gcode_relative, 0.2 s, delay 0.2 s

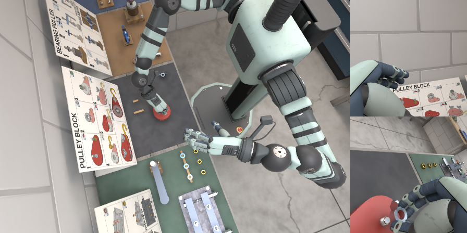R 477 52 66, -1 0 -100, -42 91 1, 14, tips 13 25 104, 20 53 105, 5 51 105, -9 36 47. L 406 262 405, 31 -80 -52, -91 -8 -41, 81, tips 13 10 103, 18 -89 104, 3 -89 105, -11 -90 102. Base. Camera 526 368 957, -10 -28 -95, -95 32 1

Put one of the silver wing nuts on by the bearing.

T1 G91 G1 X-0.6 Y-0.1 Z0.0 A0.0 B0.0 C0.0 S0.0
T1 M100 (thumb) -1.0 -1.9 0.0
T1 M100 (index) 0.5 1.8 0.8
T1 M100 (middle) 0.2 1.9 0.9
T2 G91 G1 X-0.1 Y-0.3 Z0.1
